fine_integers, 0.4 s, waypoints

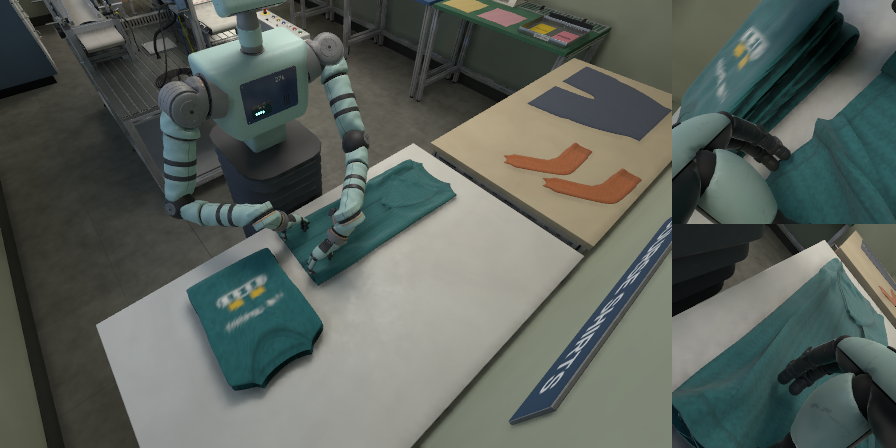R 305 -110 30, 0 1 -100, 0 100 1, 61, tips 13 2 105, 18 76 105, 3 76 105. L 460 -114 30, 0 -2 -100, 0 100 -2, 61, tips 13 -2 104, 18 -76 106, 3 -76 105. Base. Camera 917 -426 928, -48 39 -78, 63 78 0
30512,-11035,2991,56,31381,95,6094,1265,240,10452,1760,7589,10532,320,7600,10484,45963,-11363,2974,37,-31380,303,6103,1274,-233,10434,1766,-7592,10565,331,-7598,10497,0,0,0

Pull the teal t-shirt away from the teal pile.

30506,-10959,1387,57,31362,80,6125,1279,177,10449,1756,7610,10530,324,7620,10486,45897,-11371,1407,40,-31380,296,6106,1280,-200,10432,1762,-7613,10563,335,-7610,10498,-1,-26,0
